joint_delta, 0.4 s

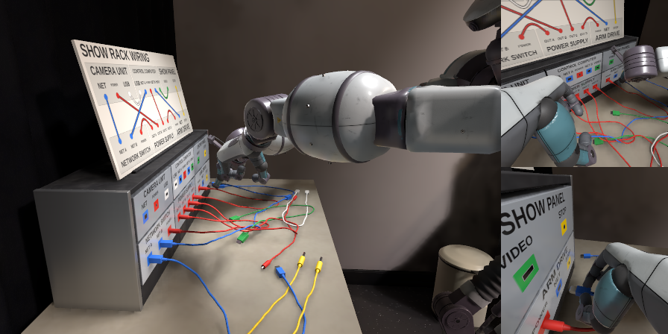R joints 104 28 -86 77 35 -102 153, 927 -235 876, 48 -7 -88, -12 -99 1, 2, tips 24 41 133, 27 71 136, 9 56 78. L joints 120 53 -95 101 95 -40 34, 783 116 1008, -16 -44 -88, -94 35 -1, 21, tips 24 -30 133, 25 -87 135, 9 -55 93. Torso joints 422. Base. Camera 697 961 1275, 8 -96 -26, -100 -8 -1

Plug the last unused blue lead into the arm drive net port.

R499499500497497503500498t503512494i502487492m500501498 L500500500500500500500501t500500500i500500500m500501500 B500500500
